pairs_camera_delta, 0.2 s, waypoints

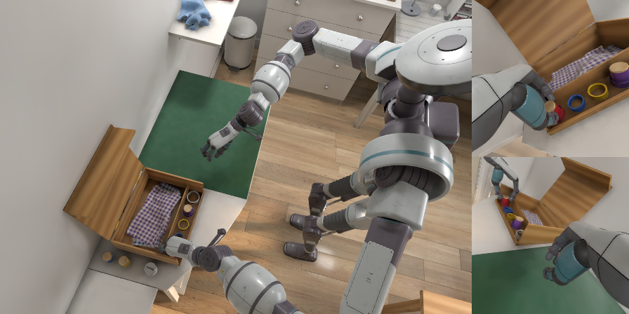R -98 -5 1416, -33 58 74, -82 21 -54, 17, tips 22 39 153, 30 77 155, 5 76 155. L -231 357 1238, -31 40 86, 92 37 16, 26, tips 22 -35 153, 30 -82 154, 6 -82 154. Base. Camera 1328, 9 -48 -87

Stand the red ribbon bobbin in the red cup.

R: position x=+0 y=+0 z=+0 grip=-1 thumb thumb_x=+0 thumb_y=+0 thumb_z=+0 index index_x=+0 index_y=+0 index_z=+0 middle middle_x=+0 middle_y=+0 middle_z=+0 | L: position x=+0 y=+0 z=+0 grip=+1 thumb thumb_x=+0 thumb_y=+1 thumb_z=+0 index index_x=+0 index_y=-1 index_z=+0 middle middle_x=+0 middle_y=-1 middle_z=+0 | base forward=+0 left=+0 turn_left=+0.0
